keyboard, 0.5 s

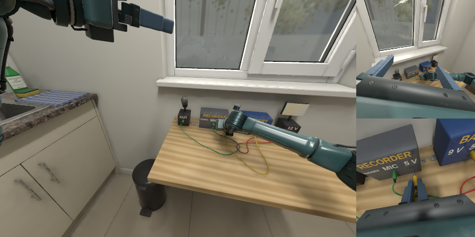R 246 378 539, 16 68 72, 98 0 -22, 11. L -61 -43 325, 69 11 71, 69 18 -70, 110. Base. Camera 425, 0 50 87, 100 0 0

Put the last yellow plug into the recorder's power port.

R> d1 w5 x11
